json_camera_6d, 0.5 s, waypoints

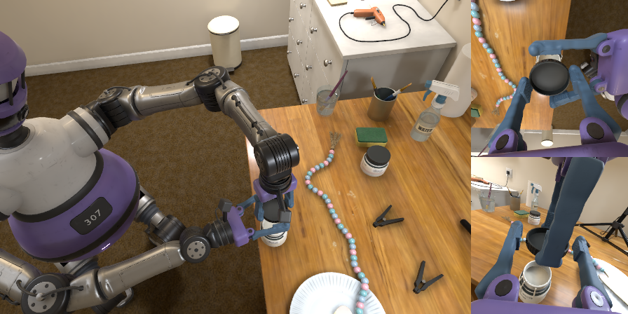R 96 129 745, 92 -36 18, 39 71 -59, 89. L 95 123 739, 8 61 79, -91 36 -18, 67. Camera 1599, -9 -61 -79
{"right": {"position": [0.096, 0.129, 0.745], "rotation": [-0.087, -0.608, -0.789, 0.392, 0.707, -0.588], "gripper": 0.089}, "left": {"position": [0.095, 0.123, 0.739], "rotation": [0.397, 0.707, -0.585, -0.914, 0.363, -0.181], "gripper": 0.067}}

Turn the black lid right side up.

{"right": {"position": [0.096, 0.129, 0.745], "rotation": [-0.087, -0.608, -0.789, 0.391, 0.708, -0.588], "gripper": 0.055}, "left": {"position": [0.095, 0.123, 0.739], "rotation": [0.397, 0.707, -0.585, -0.914, 0.363, -0.181], "gripper": 0.086}}
